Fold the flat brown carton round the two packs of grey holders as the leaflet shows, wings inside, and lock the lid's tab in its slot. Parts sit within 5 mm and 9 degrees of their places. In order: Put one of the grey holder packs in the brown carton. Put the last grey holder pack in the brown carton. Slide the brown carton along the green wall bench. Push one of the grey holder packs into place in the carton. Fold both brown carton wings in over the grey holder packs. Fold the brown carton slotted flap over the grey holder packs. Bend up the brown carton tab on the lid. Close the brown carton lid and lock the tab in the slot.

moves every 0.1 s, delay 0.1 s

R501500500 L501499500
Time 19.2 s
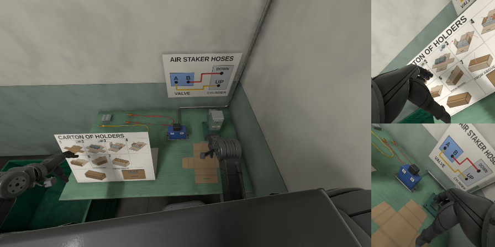C555 R524649314500600500489500599080t513490603i518589604m503590605r489590602l476588586e536628221 L378640288500600500511500401081t513510603i518411604m503411605r489410602l476412586e386593191

R502500499
R504500499 B501501502
R507500498500501500500 B501502504
R509500497 B501503505
R512500496500502500500 B502505507
R515500494500502500500 B503506509
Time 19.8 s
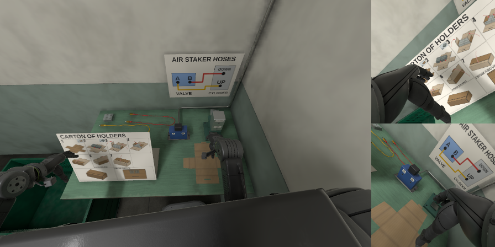C555 R526649313500600500490500599080t513490603i518589604m503590605r489590602l476588586e537628221 L377640288501600500511500401081t513510603i518411604m503411605r489410602l476412586e386593191

R517499494500503500500 B503506510
R520499493500503500500 B503507512
R524500492500504500500 L502499499 B504508514
R526500490500504500500 B505509515
R528500490500504500500 B505510516
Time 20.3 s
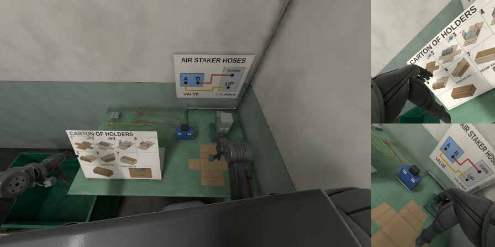C555 R533649311500600500494500600080t513490603i518589604m503590605r489590602l476588586e540628217 L377640288501600500511500401081t513510603i518411604m503411605r489410602l476412586e386593192

R530500489500504500500 B505511517
R532500487500505500500 B505512519
R533500485500505500500 B506512520
R535500484500506500500 B506513521
R536500484500506500500 B506513522
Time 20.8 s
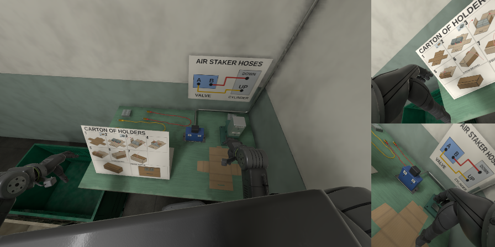C555 R546649305500600500501500600080t513490603i518589604m503590605r489590602l476588586e546626211 L378640288501600500511500401081t513510603i518411604m503411605r489410602l476412586e387593192

R537500482500506500500 B506514522
R538500481500506499500 B507514523
R539500480500506499500 B507514524
R539500479500506500500 B507515524
R539500478500506500500 B507515524
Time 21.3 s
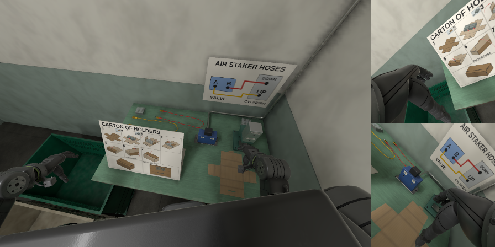C555 R561649298500600500509500600080t513490603i518589604m503590605r489590602l476588586e552622203 L377640288501600500511500401081t513510603i518411604m503411605r489410602l476412586e387593192

R539500477500506500500 B507515524
R538500476499507499500 B507515524
R538501476499507500500 B507515524
R537500476500507500500 B507514524
R536500475500506500500 B507514524
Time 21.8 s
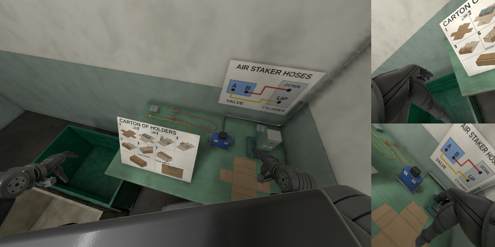C555 R576649288499600500518500598080t513490603i518589604m503590605r489590602l476588586e557616194 L377640288501600500511500401081t513510603i518411604m503411605r489410602l476412586e387593192

R536500475500506499500 B506514523
R534500475500506499500 B506514522
R532500475500506500500e501485484 B506513521
R530501476500506500500 B506513521
R529501477500505500500 B506512520
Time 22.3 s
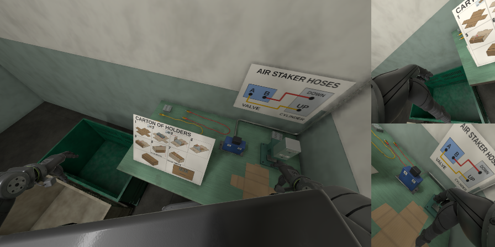C555 R590649278500600500527500596080t513490603i518589604m503590605r489590602l476588586e560609186 L378640288501600500511500401081t513510603i518411604m503411605r489410602l476412586e387593192

R527500478500505500500 B506511519
R525500479500505500500 B505511517
R523500480500505500500 B504510516
R521500481499504499500 B504509515
R519500482499503499500 B504508513
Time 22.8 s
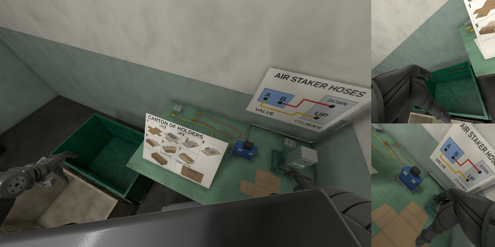C555 R600649268499600500533500594080t513490603i518589604m503590605r489590602l476588586e560603180 L378640288501600500511500401081t513510603i518411604m503411605r489410602l476412586e386593192

R517501485500503500500 B504507511
R515501487500503500500 B503506510
R513501490500503500500 B502505509
R511500491 B502504507
R508500492 B502503505
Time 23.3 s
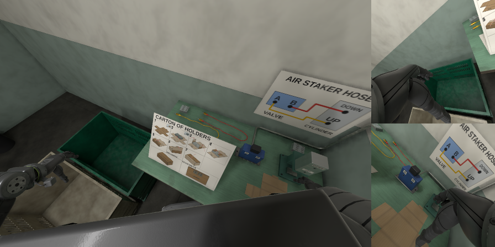C555 R606649262500600500537500593080t513490603i518589604m503590605r489590602l476588586e560599178 L377640288501600500511500401081t513510603i518411604m503411605r489410602l476412586e386593191

R506500495500501500500
B500501501
hold
hold
hold
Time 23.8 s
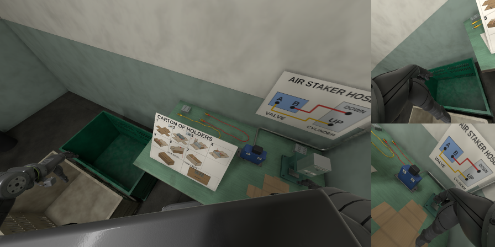C555 R608649261500600500538500592080t513490603i518589604m503590605r489590602l476588586e560598177 L377640288500600500511500401081t513510603i518411604m503411605r489410602l476412586e386593191

hold
R501501501 L501501501
R501505501e500505500 L501505501e500505500
R500513500e500512500 L500512500e500512500
R500521500e500520500 L500520500e500520500
R500528500e499526500 L500528500e501526500
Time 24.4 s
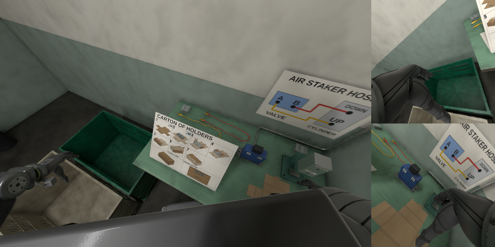C555 R608649261500600500538500592080t513490603i518589604m503590605r489590602l476588586e560597177 L377640288500600500511500401081t513510603i518411604m503411605r489410602l476412586e386592191

R501532501e499529501 L501531501e501529500
R501532501e499529501 L501532501e501529500
R501530501e500528501 L501529501e500528500
R500528500e500527500 L501527500e500527500
R500527500e500527500 L500526500e500527500
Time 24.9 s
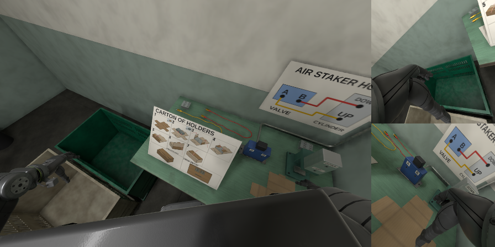C555 R608650261500600500538500592080t513490603i518589604m503590605r489590602l476588586e560597178 L377642288500600500511500401081t513510603i518411604m503411605r489410602l476412586e386593191

R500526500e500527500 L500526500e500527500
R500527500e500527500 L500527501e500527500
R501527501e500527500 L501527501e500527500
R501527501e500527500 L501526501e500527500
R501526501e500527500 L501526500e500527500
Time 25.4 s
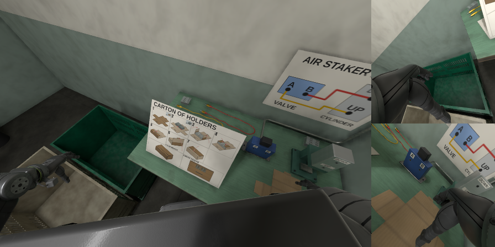C555 R608650261500600500538500592080t513490603i518589604m503590605r489590602l476588586e560597178 L377642288500600500511500401081t513510603i518411604m503411605r489410602l476412586e386593191

R500523500e501525499 L501523500e499526500
R500517500e501521498 L500517500e499522500
hold
hold
hold
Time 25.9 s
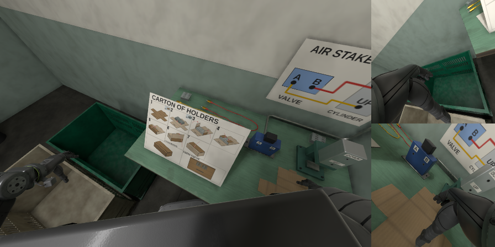C555 R608648261500600500538500592080t513490603i518589604m503590605r489590602l476588586e560598177 L377640288501600500511500401081t513510603i518411604m503411605r489410602l476412586e386593191

hold
R502499523505502502500t500503501i500497501m500496500r500496500l500497501
R503498544510503503500t500510503i500495502m500497501
R505495561513505504500t500502501i500499501m500498500r500499500l500499500 L501500501
R507493567514507504500t500508502i500495501m500497500r500499500l500500501
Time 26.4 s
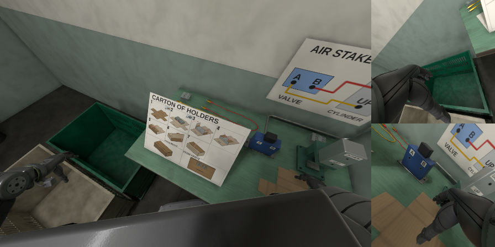C555 R608648269498600506540495591078t513495605i518586605m503587606r490586602l476585587e562601181 L377640288501600500511500401081t513510603i518411604m503411605r489410602l476412586e386593192

R510491568514509503500t500520502i500489502m500493500
R512489567513510503500t500497500i500501500m500500499r500499500l501498501e515534549
R516486566513511502500m500502500l501500500e513531553
R519483564512513502500l500501500
R523481562511515501500m500501500
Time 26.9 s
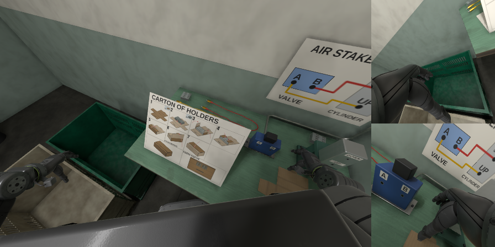C555 R613644297495597525552481583076t512496605i518585606m503585605r490586602l477585587e569616199 L377640288500600500511500401081t513510603i518411604m503411605r489410602l476412586e386593191

R526479560510516500500
R530477558509518500500
R533476555508520500500
R535478548506523500500
R535482540505524500500
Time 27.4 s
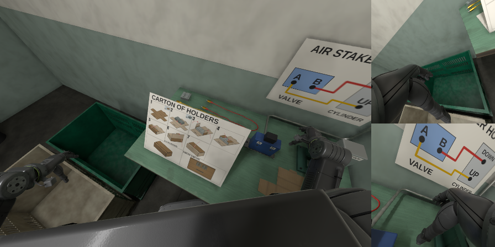C555 R625635321502593538571472565080t512493604i518585606m503585605r490586602l477585588e572625226 L377640288500600500511500401081t513510603i518411604m503411605r489410602l476412586e386593191

R535488531504525501500
R534493523502526502500
R533498516501526502500
R532502511501526503500
R530505507501525503500
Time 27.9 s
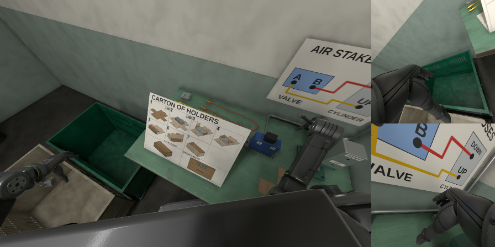C555 R640631333513591539589472535080t512493604i518585606m503585605r490586602l477584588e571626250 L377640288500600500511500401081t513510603i518411604m503411605r489410602l476412586e386593191

R530507504500525504500
R529509501500525504500
R529511498500525504500
R528512496501525504500
R528513494501525505500
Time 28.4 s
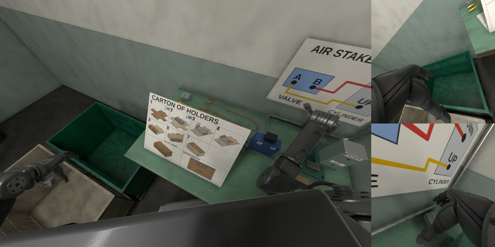C555 R652634334520592534597478501080t512493604i518585606m503585605r490586602l477584588e570622266 L377640288500600500511500401081t513510603i518411604m503411605r489410602l476412586e386593191

R528514493501525505500
R528515491501525506500
R527517489502525506500
R526517488502524505500
R524517488503523505500
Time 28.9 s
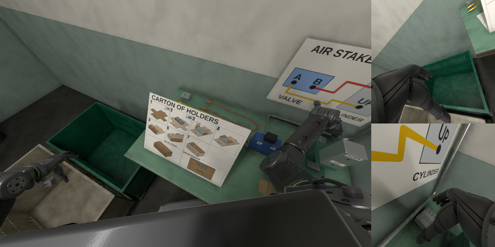C555 R664640331524593528593486467080t512493604i518585606m503585605r490586602l477584588e574615276 L377640288500600500511500401081t513510603i518411604m503411605r489410602l476412586e386593191

R522515489503520504500
R517511490502516504500
R512508492501512503500
R507504495501507502500
hold
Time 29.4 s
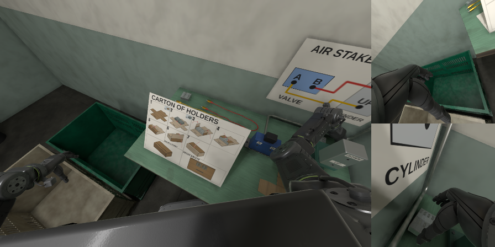C555 R672646327525593525583493444080t512493604i518585606m503585605r490586602l477584588e581607282 L377640288500600500511500401081t513510603i518411604m503411605r489410602l476412586e386593191

hold
hold
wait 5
R504509499
R506519499
R507526500
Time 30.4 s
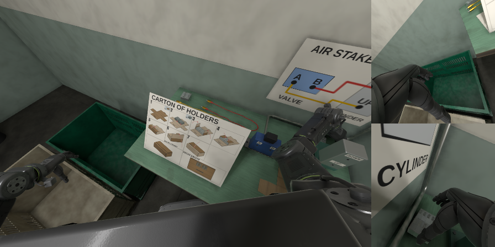C555 R673648327525593525582493443080t512493604i518585606m503585605r490586602l477584588e582606282 L377640288500600500511500401081t513510603i518411604m503411605r489410602l476412586e386593191

R505527501
R502523501
R500517500
hold
R500504499
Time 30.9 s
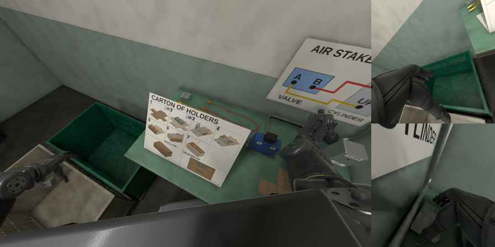C555 R674657327525593525582493443080t512493604i518585606m503585605r490586602l477584588e587603282 L377640288500600500511500401081t513510603i518411604m503411605r489410602l476412586e386593191

hold
Rt500503500i500499500m500497500r500497500l500498501
Rt500509500i500494500m500491500r500492500l500493503
Rt500512500i500490500m500488500r500488500l500489504
Rt500511500i500490499m500488500r500488500l500489502
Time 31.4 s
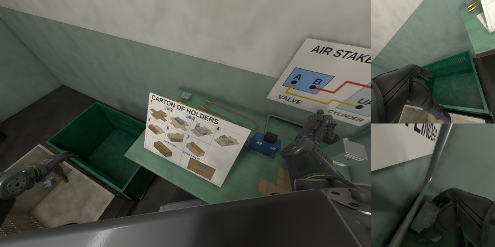C555 R674658327525593525582493443068t513499605i518580606m503579605r490580602l477578590e587602282 L377640288500600500511500401081t513510603i518411604m503411605r489410602l476412586e386593191

Rt500498500i500490500m500495500r500494500l500495500
Rt500506500i500501500m500499500r500500499l500502499
Rt500520500i500498501m500499500r500499500
Rt501531496i500494500m500495499r500497500l500501500
Rt501529496i500488500m500492499r500495500l500498501
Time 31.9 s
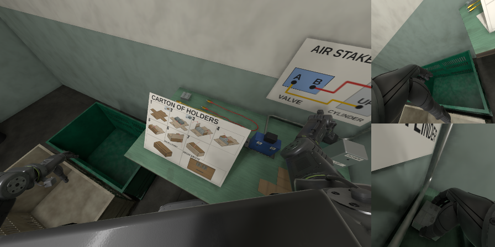C555 R674658327525593525582493443058t513505605i518576606m503575605r489574602l477574592e587602282 L377640288500600500511500401081t513510603i518411604m503411605r489410602l476412586e386593191

Ri500486500m500489499
Ri500485500
Rt499526496r501494500l501500500
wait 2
R497489500500499499500
R492478501499497499500
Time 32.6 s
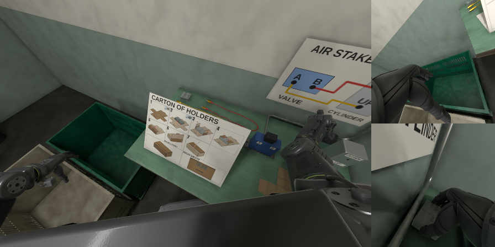C555 R674658327525593525582493443056t514506605i518575606m503574605r490574602l477573592e587602282 L377640288500600500511500401081t513510603i518411604m503411605r489410602l476412586e386593191

R482465504498492498500
R471457506497486497500
R464457509497482496500
R461461510496479495500
R460467511496478494500
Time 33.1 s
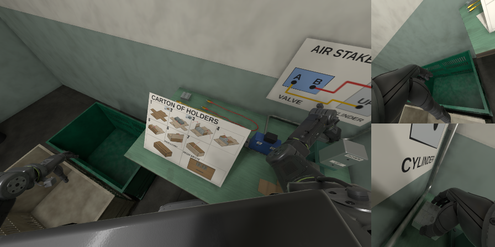C555 R667645330525593526588489454056t514506605i518575606m503574605r490574602l477573592e577611280 L377640288500600500511500401081t513510603i518411604m503411605r489410602l476412586e386593191

R460471511496477494500t498527496i500487500m501490499e476521483
R460475509497477494500
R460478506498477494500
R460483500499477495500
R460487494500476496500
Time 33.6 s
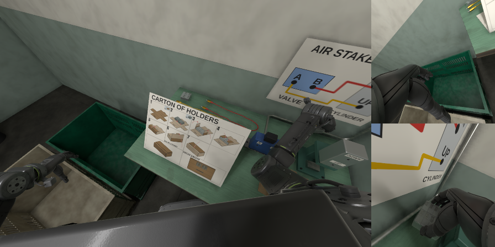C555 R650633334524593529597480485056t513506605i518575606m504574605r490574602l477573592e566620273 L377640288500600500511500401081t513510603i518411604m503411605r489410602l476412586e386593191

R460493486500476497500
R460498478501476498500
R460505469501477500500
R461510461501477501500e495515429
R464515454501478503500e508508411
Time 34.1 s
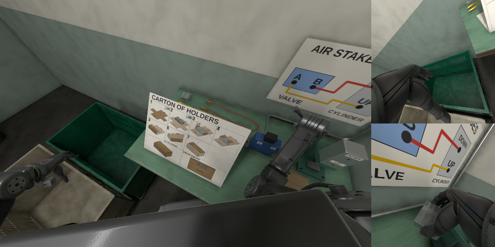C555 R633631329517592536595475517056t512506605i518575606m504574605r490574602l477573592e558628257 L377640288500600500511500401081t513510603i518411604m503411605r489410602l476412586e386593191

R466519449501479504500e519497399 L499499499
R469522446500480505500e515488401 L493497499500503501500
R471522444500480506500 L485496498500506503500
R475521442500480506500t500528496l499500500 L476495499500511505500
R478518440499480506500 L469494499500513506500
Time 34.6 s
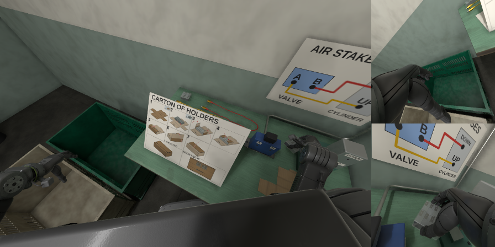C555 R619638310503592539587479544056t512506605i518575606m504574605r490574602l477573592e561627220 L375639288499600500508500400081t513510603i518411604m503411605r489410602l476412586e385592191

R484515438498480505500 L465492499500515507500
R489512436498479505500 L463491498500515507500
R495508435497479505500 L462491498501516507500
R501504434497479504500 L462491498501516507500
R507503434496480504500e525427450 L462492498502516508500
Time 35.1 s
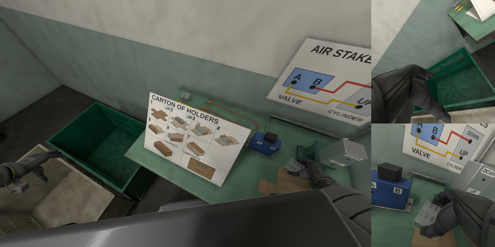C555 R611645284485592535572485568056t512506605i518575606m504574605r490574602l476573592e564609188 L361637288491600501488500401081t513510603i518411604m503411605r489410602l476412586e380585194

R510505436495481503500e510448467 L462492499502516508500
R511511444496483502500t501527496e494479484 L464492499502515507500
R510518455497486501500e484504497 L465493499502514507500
R507522471498490501500e483518506 L469494499502513506500
R504521484e488518508 L474494499501511505500
